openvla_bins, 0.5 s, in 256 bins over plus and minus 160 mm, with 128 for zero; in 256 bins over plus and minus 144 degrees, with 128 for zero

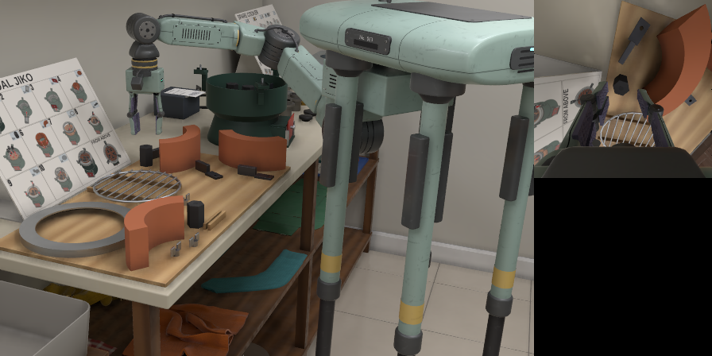R -304 -130 1750, -2 94 35, 99 6 -9, 47. Base. Camera 606, 3 -94 -35

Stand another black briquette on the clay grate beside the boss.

126 131 126 128 129 128 100 128 128 128
